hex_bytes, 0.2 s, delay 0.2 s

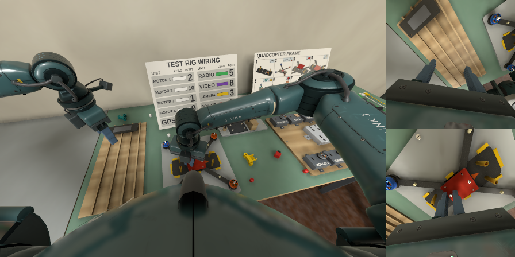R -15 443 230, -1 100 0, 97 1 -25, 12. L -285 327 268, 0 100 1, 81 0 -58, 68. Base. Head 0 48. Camera 476, 0 74 67, 100 0 0

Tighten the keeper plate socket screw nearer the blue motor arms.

7FC8028047FF7FA247E2F800800800800800800624800800800800800
